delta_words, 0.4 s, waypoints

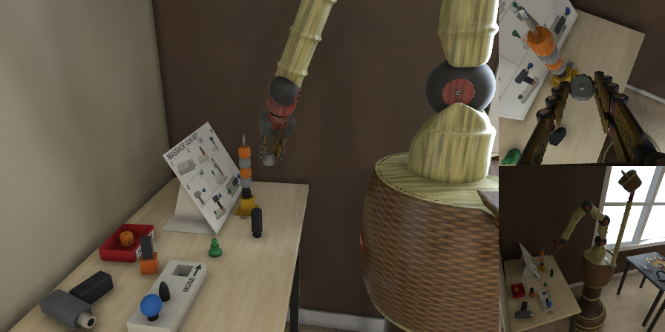R 49 380 1103, -13 83 54, 97 0 23, 38. Base. Camera 1370, -1 35 94, 100 4 0

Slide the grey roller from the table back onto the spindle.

R left 57 up 93 near 6 ccw 3 close 9 B500500500
